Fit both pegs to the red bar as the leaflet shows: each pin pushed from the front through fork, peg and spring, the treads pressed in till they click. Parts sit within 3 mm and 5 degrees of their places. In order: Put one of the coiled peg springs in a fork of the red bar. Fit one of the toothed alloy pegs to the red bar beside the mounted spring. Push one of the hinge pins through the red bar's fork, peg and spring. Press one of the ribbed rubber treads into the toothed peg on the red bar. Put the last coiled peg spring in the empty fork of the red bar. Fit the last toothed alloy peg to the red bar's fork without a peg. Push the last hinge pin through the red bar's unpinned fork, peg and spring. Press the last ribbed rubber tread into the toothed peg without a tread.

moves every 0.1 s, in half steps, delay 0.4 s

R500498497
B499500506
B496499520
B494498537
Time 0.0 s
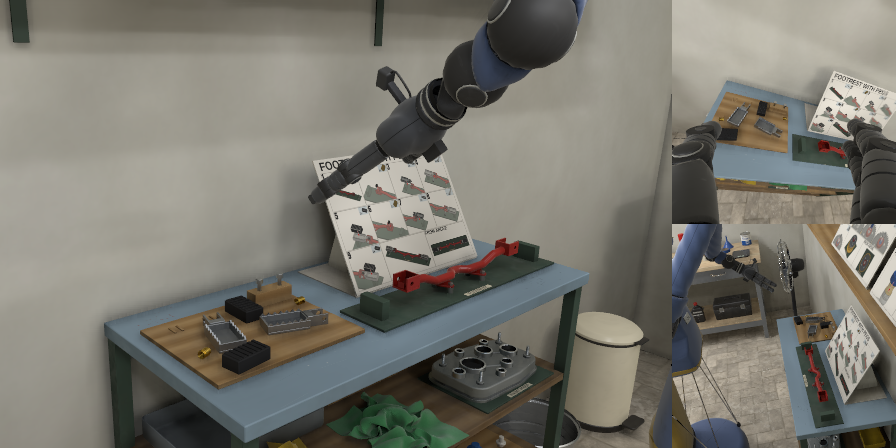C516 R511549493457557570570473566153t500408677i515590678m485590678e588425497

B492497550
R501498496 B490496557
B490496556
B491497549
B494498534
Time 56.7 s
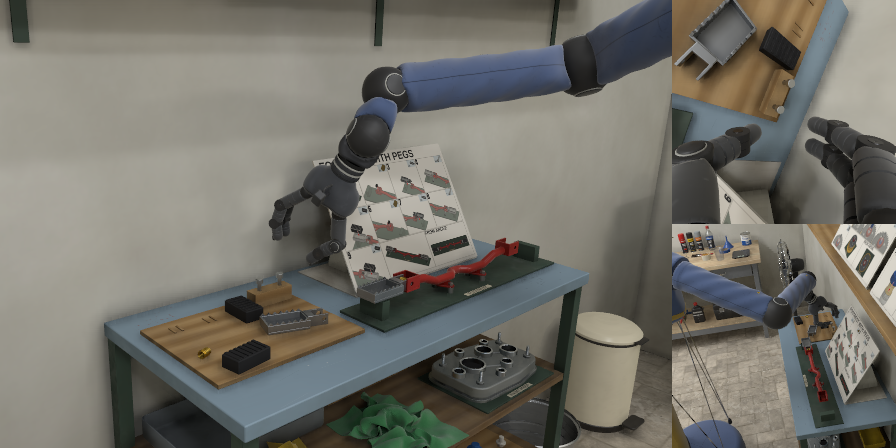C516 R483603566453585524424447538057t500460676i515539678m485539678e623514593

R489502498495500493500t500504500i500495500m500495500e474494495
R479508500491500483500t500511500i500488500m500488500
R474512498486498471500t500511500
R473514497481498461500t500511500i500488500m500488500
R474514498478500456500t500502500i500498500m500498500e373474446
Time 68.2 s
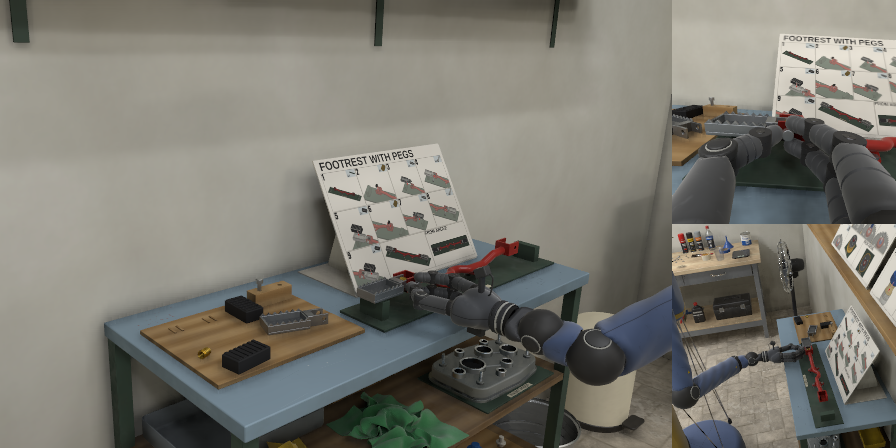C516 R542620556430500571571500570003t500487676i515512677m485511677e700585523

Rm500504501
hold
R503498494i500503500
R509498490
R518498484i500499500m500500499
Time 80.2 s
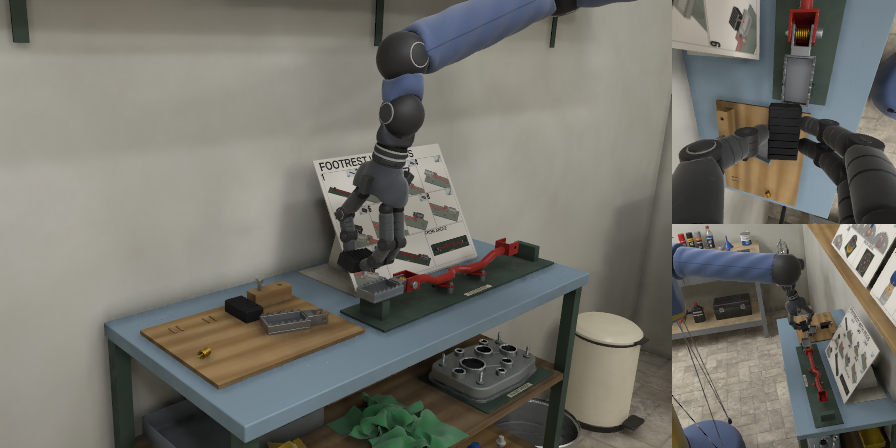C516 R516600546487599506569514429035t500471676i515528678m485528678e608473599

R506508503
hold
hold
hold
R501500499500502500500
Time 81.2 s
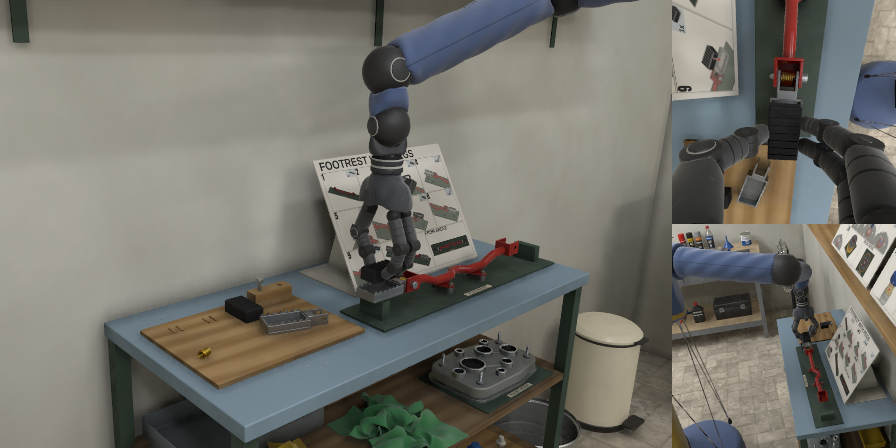C516 R523608553500600500568500427035t500471676i515528678m485528678e609476599

R501508499
R500506497
R501506496
R501506496
R501504499
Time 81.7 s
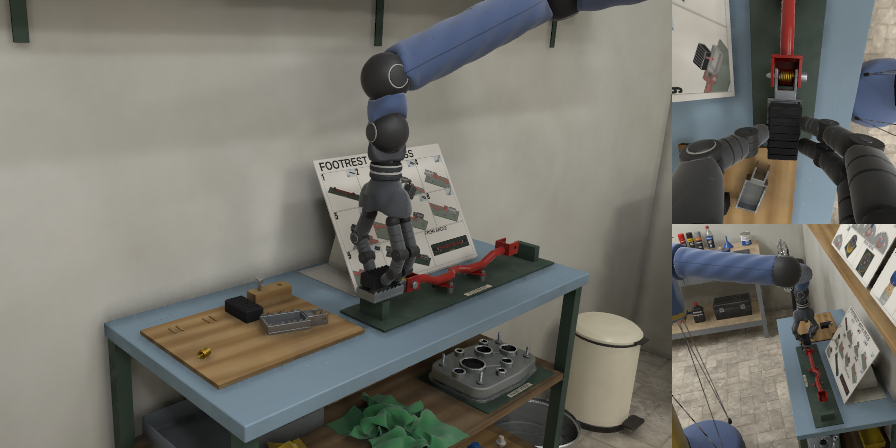C516 R523610553501600500567499426035t500471676i515528678m485528678e608477598

R501504499
R503504497
R501502496
hold
hold
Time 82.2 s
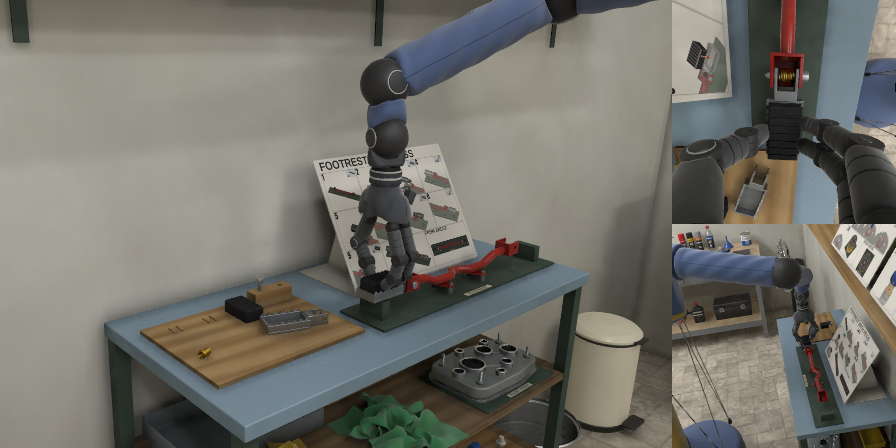C516 R523613553501600500567499426035t500471676i515528678m485528678e608479598

hold
Rt500505499i500496499m500496499
Rt500501500i500499500m500499500
Rt500499500i500502500m500502500
Rt500498500i500503500m500503500
Rt500497500i500503500m500503500
hold
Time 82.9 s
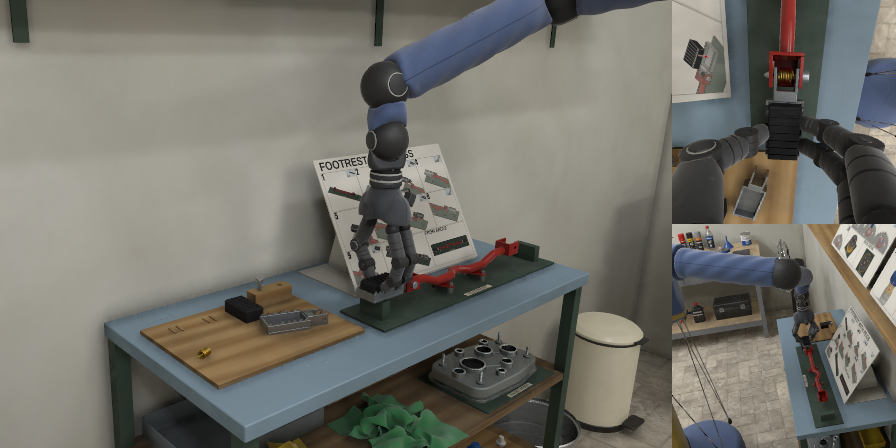C516 R523614552500600500567499426036t500470676i515528678m485528678e608479598

Ri500502500
Rt500499500m500501500
R501492499m500501500
R501480499t500499500i500501500m500501500
R496472502m500501500
R488470510
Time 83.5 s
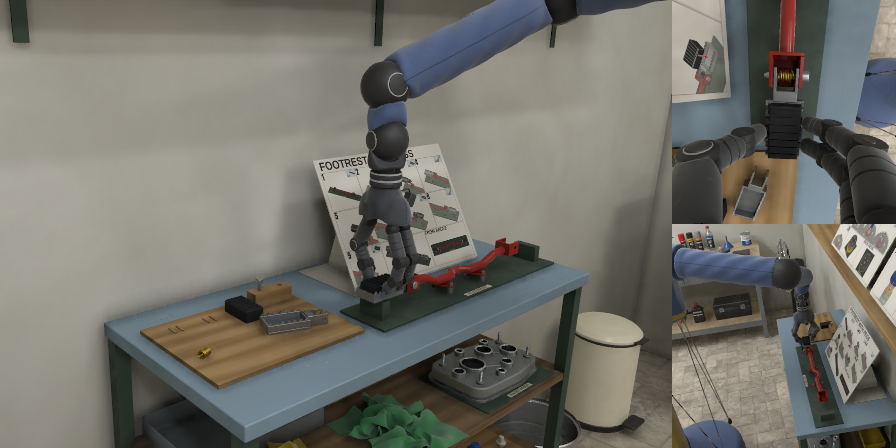C516 R523614552500600500567499426044t500466677i515532678m485532678e608479598

R481478518
R478490524
R480500522
R489508512
R497512503
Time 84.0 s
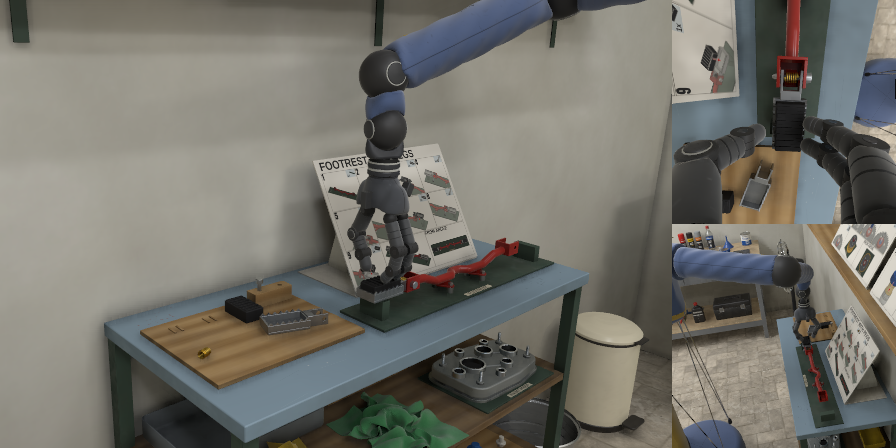C516 R521608555500600500567499426046t500465677i515533678m485533678e608476598

R500512500e497508497
R500510497e499502499
R500510497
R501510499501500501500m500501501
Ri500501501
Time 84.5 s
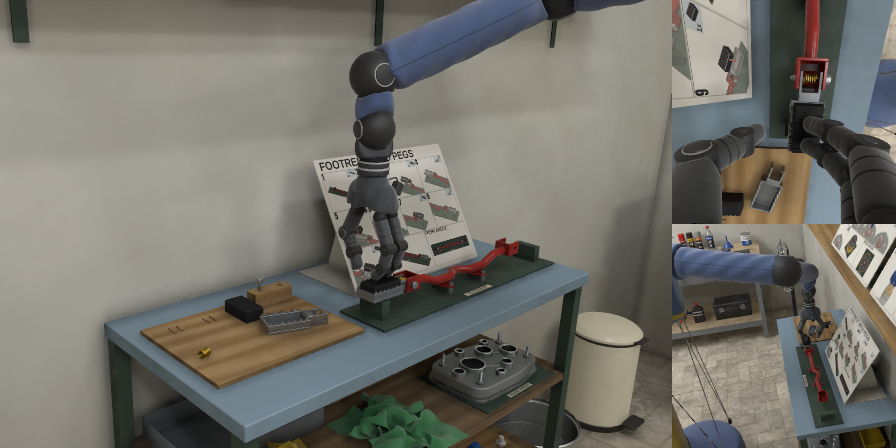C516 R518610559501600499567499426046t500465677i515533678m485533678e606477598

hold
hold
Ri500501502m500501502
hold
hold
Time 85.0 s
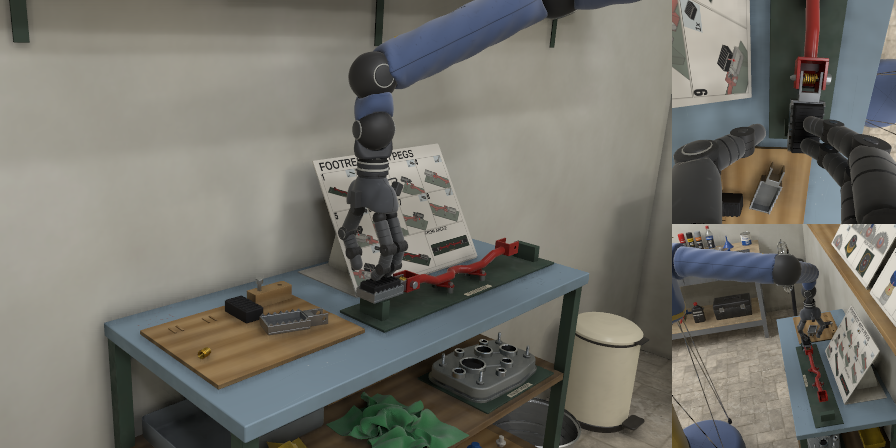C516 R518610559501600498567498426046t500465677i515533677m485533677e606477597

hold
R501488496m500502501
R501466496
R501452499m500501500
R503452497i500499499m500499499
R503470494
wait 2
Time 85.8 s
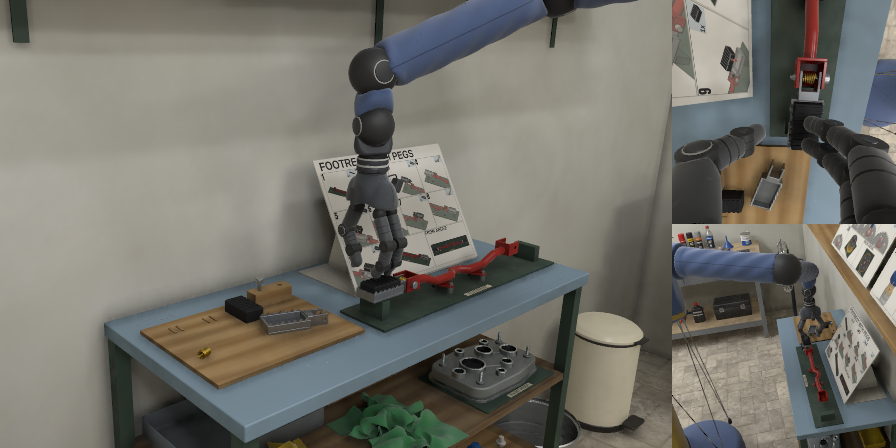C516 R517606559501600499567499426047t500465677i515534679m485535679e607474598

hold
hold
Rt500499500i500501500
Rt500491503i500508502m500508502
Rt500473506i500527505m500527505
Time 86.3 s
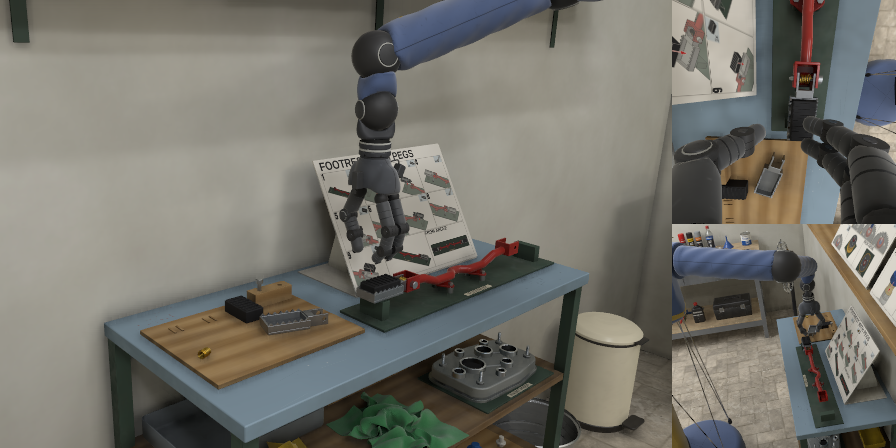C516 R518601559500600500567499426046t500465677i515533678m485533678e608472599

Rt500456503i500539503m500539503
Rt500455497i500546497m500546497
Rm500532495
Rt500486496i500517496m500518496
Rt500494498i500506498
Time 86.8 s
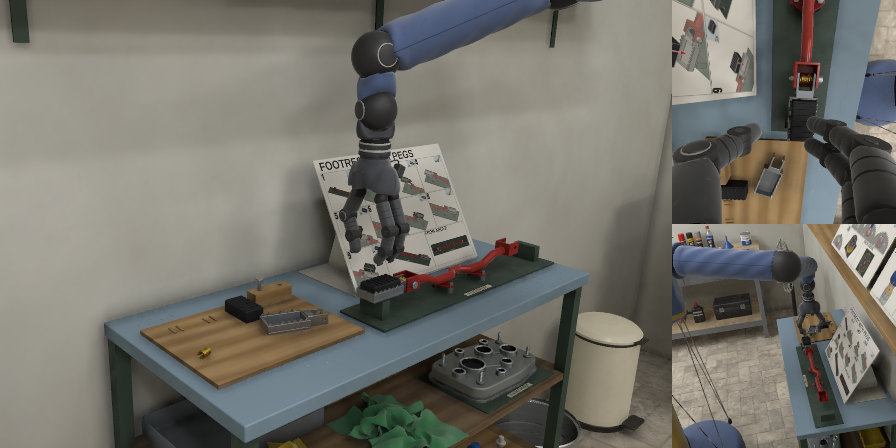C516 R518601559500600500567499426067t500454680i515544681m485544681e608472599

hold
R498496496t500503500i500497500m500496500
R491486489t500513500i500488500m500488500
R479478478500500503500m500489500
R464482462505500510500t500509499i500490499m500490499
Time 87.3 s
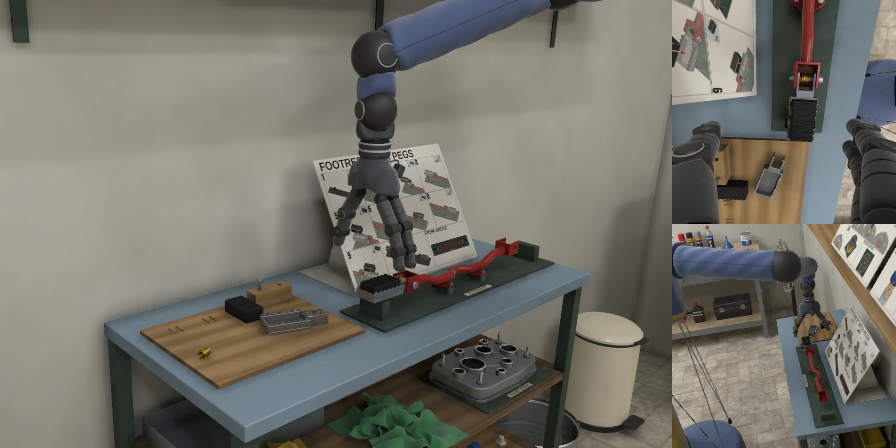C516 R518601559500600500567499426153t500408677i515590678m485591678e608472599

R452488448509502519500t500507499i500490499m500489499e475502488
R447494443516502536500t500506500i500489500m500489500
R448496441521502549500t500506500i500488500m500488500
R454498444519502556500t500507500i500488500m500487500
R452498443518502557500t500508500i500488500m500488500
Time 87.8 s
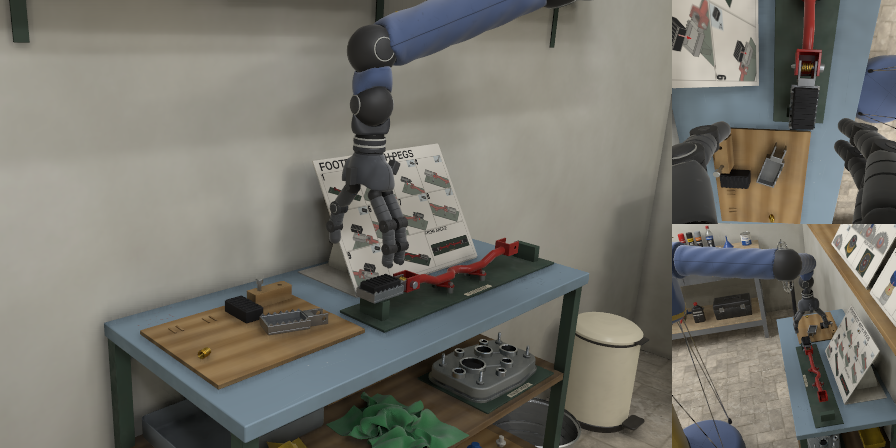C516 R511598553495600502567504426132t500422677i515575678m485576678e603471597

R449500443515502555500t500508500i500488500m500488500e518552501
R443502437511502550500t500508500i500488500m500488499e508556494
R432502429503502538500t500509500i500488495m500488495e487554485
R420502421494500524500t500510500i500488490m500488489e459542471
R410508415486500509500t500510500i500487483m500487484e436532460
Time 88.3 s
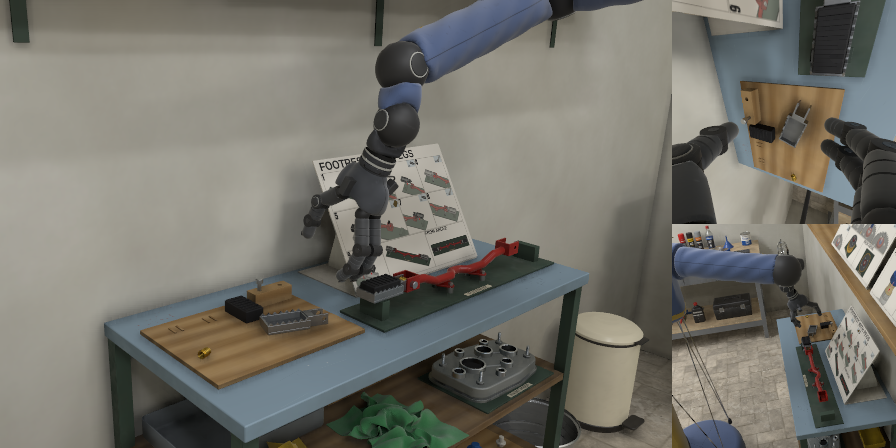C516 R496597538452586518554545429102t500433677i515557678m485557678e605481597

R410516415481500497500t500509500i500489487m500489488e424530450
R413524418481498494500t500511492i500490492m500490493e425534442
R417532422486500495500t500512487i500490498m500490498e428536440
R430540431491500498500t500512484i500495500m500494500e437538442
R445540444496500502500t500512489i500495500m500495500e453534451
